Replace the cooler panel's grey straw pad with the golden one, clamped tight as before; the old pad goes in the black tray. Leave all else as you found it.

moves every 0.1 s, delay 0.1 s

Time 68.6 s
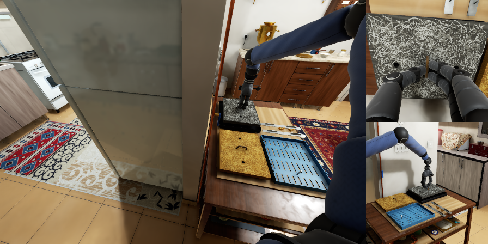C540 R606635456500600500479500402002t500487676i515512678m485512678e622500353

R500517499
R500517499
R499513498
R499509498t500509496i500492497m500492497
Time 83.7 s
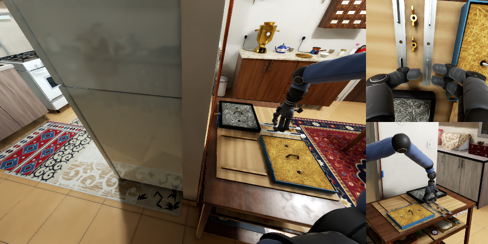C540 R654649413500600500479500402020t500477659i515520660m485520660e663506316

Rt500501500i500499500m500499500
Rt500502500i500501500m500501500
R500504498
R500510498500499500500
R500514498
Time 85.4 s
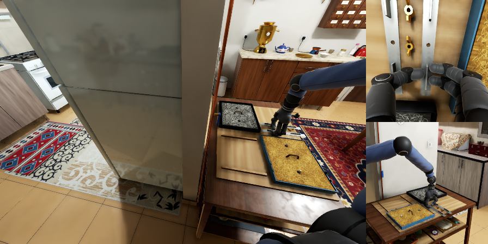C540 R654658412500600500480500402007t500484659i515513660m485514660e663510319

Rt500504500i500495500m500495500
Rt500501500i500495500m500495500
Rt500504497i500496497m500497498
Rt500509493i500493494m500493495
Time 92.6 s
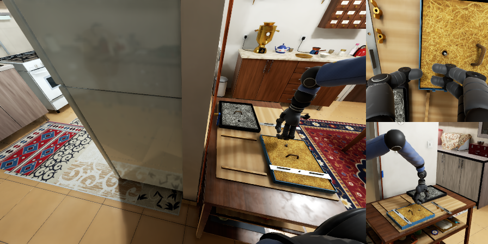C540 R646644394499600499479499402018t500479659i515520660m485519660e669499302

R515498549
R515498549
R516498549
R513501541
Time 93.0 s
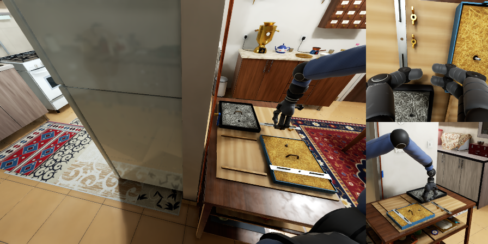C540 R653644415499600499479499402018t500479659i515520660m485519660e659500319

R510505531
R506509517
R503510506
R501507500
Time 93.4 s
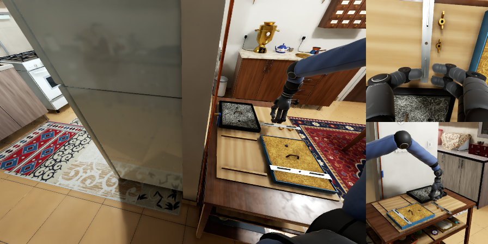C540 R657647430499600499479499402018t500479659i515520660m485519660e651504331

hold
hold
hold
R500504499
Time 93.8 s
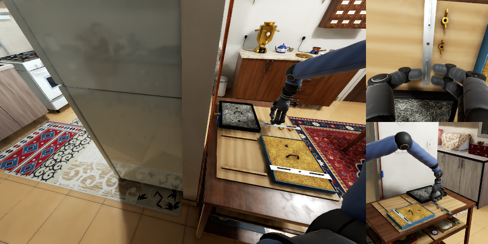C540 R658649430500600500479500402018t500479659i515520660m485519660e651505332

R500511499
R500514499
R499514500
R499512499
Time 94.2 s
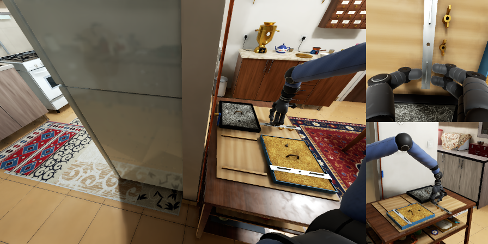C540 R658653430500600500479500402018t500479659i515520660m485519660e651507333

R499509499
R499504498
hold
hold
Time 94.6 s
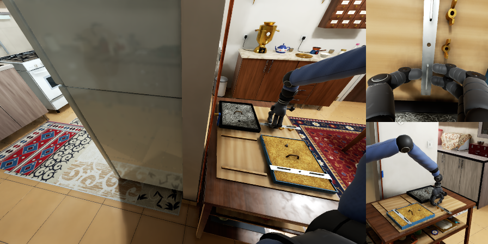C540 R658658430500600500479500402018t500479659i515520660m485519660e651510334

Rt500505500i500496500m500496500
Ri500495500m500495500
Rt500505500i500495500
Rt500504500i500495500m500495500
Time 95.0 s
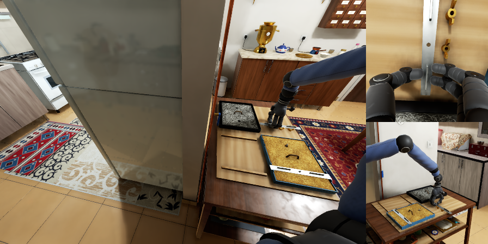C540 R658658430500600500479500402012t500482659i515517660m485517660e651510334

Rt500503500i500495500m500495500
Rt500503500i500495500m500495500
Rt500504500i500495500m500495500
Rt500499500i500498500m500500501
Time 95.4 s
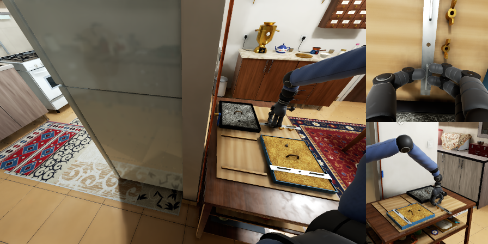C540 R658658430500600500479500402002t500486659i515511660m485511660e651510334

Rt500504497i500497498m500497498
R500499499t500509493i500492495m500492495
Rt500514491i500489493m500489493
Ri500490494
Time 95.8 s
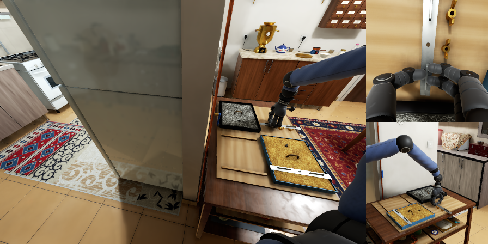C540 R658659430500600500479500402000t500488658i515509659m485509659e651510334

Rt500513492i500489494m500489494
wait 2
R499491499
R499483499
R499474498
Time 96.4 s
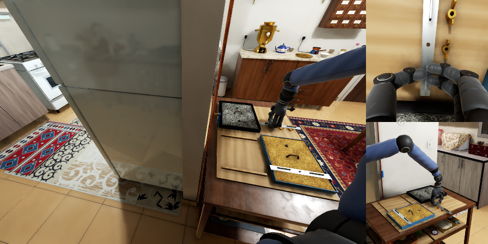C540 R658657430500600500479500402000t500488657i515509659m485509659e651509334

R498468496
R494472488
R490481476
R485490461
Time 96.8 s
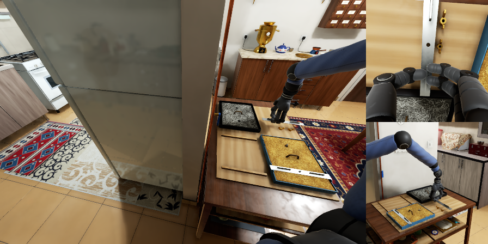C540 R657646428500600501479501402000t500488657i515509659m485509659e652503329

R480496450e524498468
R478498446e526502465
R478498446e524503466
R477499447e519501469
